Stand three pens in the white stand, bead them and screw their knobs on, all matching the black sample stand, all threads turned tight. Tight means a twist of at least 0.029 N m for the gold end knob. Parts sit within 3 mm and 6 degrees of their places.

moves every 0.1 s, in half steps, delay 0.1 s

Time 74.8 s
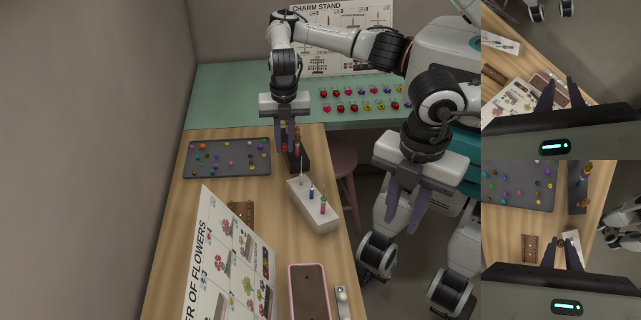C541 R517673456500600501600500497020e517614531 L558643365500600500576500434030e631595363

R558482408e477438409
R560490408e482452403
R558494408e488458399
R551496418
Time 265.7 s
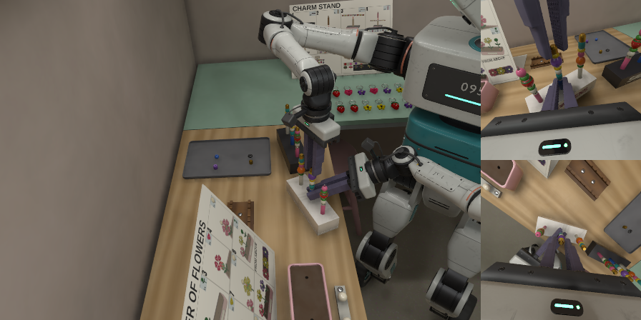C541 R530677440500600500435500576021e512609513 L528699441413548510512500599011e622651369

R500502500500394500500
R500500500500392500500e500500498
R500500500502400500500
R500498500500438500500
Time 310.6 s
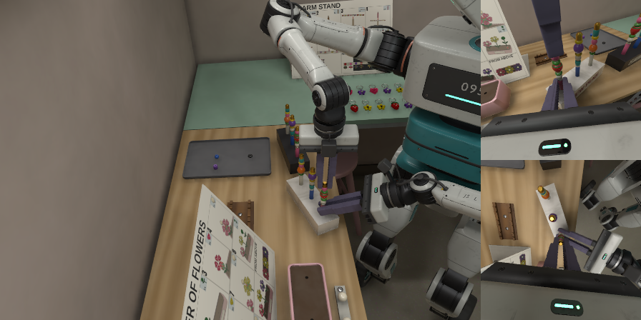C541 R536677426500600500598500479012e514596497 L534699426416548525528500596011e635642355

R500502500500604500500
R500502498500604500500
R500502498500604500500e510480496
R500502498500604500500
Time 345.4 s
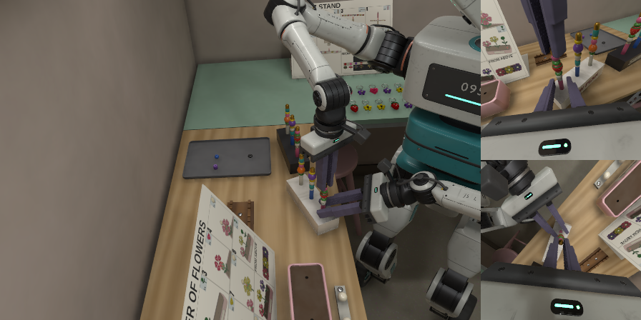C541 R536677426500600501416500445033e517589496 L534699427416548525528500596037e635642355

hold
R500488500 L510494496
R500468500 L526486493
R500442500e514476513 L549472486
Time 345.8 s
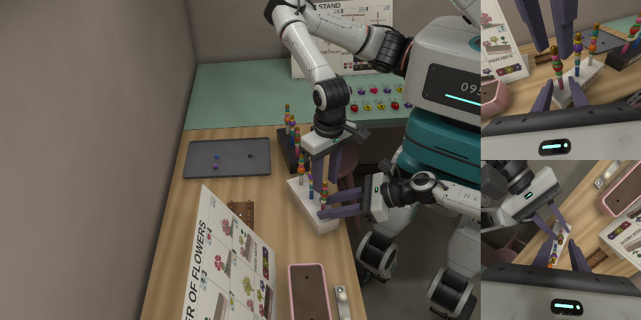C541 R536676426500600501416500445040e517589496 L534699426416548525528500596040e636642354

R500418500 L569460479
R502404500500500500500 L581454475
R500400498 L585452475
R500414500 L573458479
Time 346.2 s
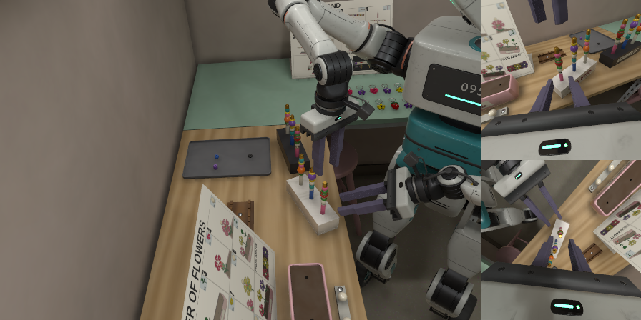C541 R536659426500600500416500445040e521583499 L548691422416548525528500596040e647636347

R500438500 L553470484
R500464500 L532482491
R500484500
hold
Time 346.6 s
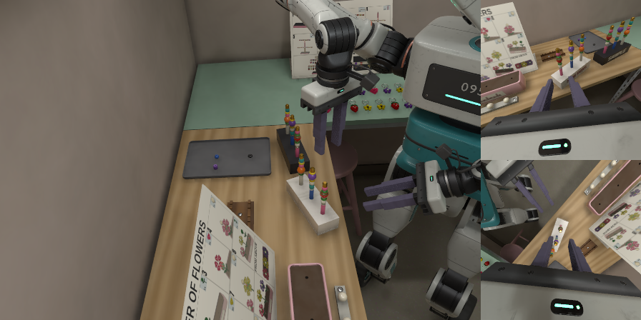C541 R536645426500600500416500445040e524579500 L561684419416548525528500596040e658630342

hold
L500500500
hold
hold
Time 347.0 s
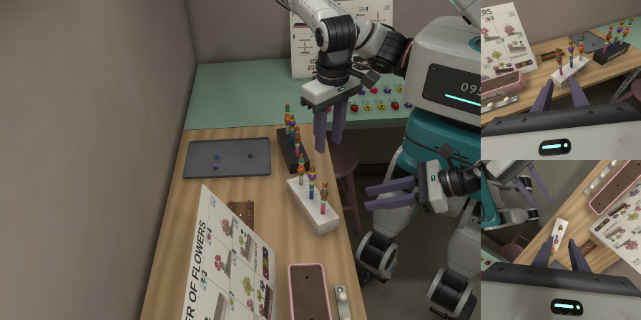C541 R536644426500600500416500445040e524579500 L561684419416548525528500596040e658630342

hold
hold
hold
hold
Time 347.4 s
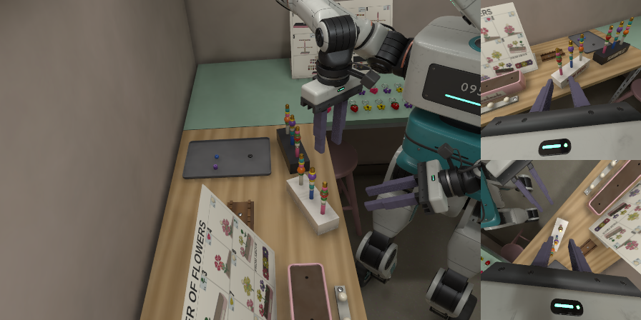C541 R536644426500600500416500445040e524579500 L561684419416548525528500596040e658629342

hold
hold
hold
hold
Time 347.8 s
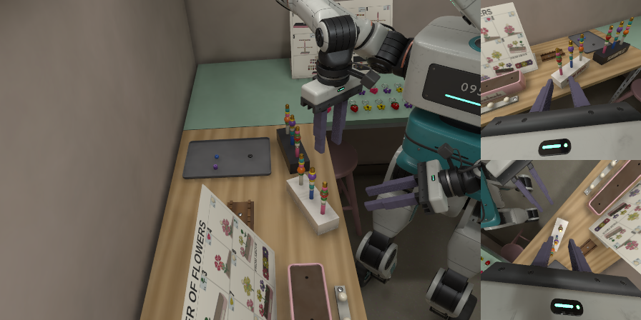C541 R536644426500600500416500445040e524579500 L561684419416548525528500596040e658629342

done
